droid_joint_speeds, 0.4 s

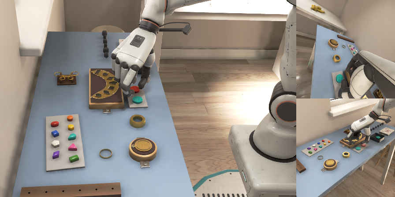R joints 28 5 110 21 79 -123, 533 -81 40, 3 4 -100, 57 82 5, 19, tips 24 38 155, 24 95 157, 9 61 105, -14 57 94, -30 55 84. Torso joints 292. Base. Camera 596 865 684, -9 -81 -57, -100 6 8

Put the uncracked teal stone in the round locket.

[-0.01, 0.01, 0.13, 0.09, -0.13, -0.05, 0.81, -0.002, -0.011, 0.000, -0.002, 0.014, 0.000, 0.000, 0.000, 0.000, 0.000, 0.000, 0.000, 0.000, 0.000, 0.000, 0.000, 0.000, 0.000, 0.000]
